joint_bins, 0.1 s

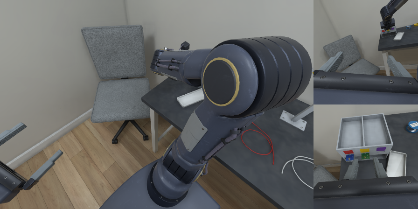R joints 81 -15 57 120 -66 54 101, 310 -498 891, 4 -77 -64, -100 -6 0, 37. L joints -14 -10 -22 133 74 64 33, 336 81 971, 33 -94 -8, -88 -28 -37, 110. Torso joints 301. Camera 26 -51 1307, 45 -41 -79, -68 -74 0

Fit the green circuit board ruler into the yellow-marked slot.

121 121 127 125 137 134 121 162 128 128 128 128 128 128 128 255 128
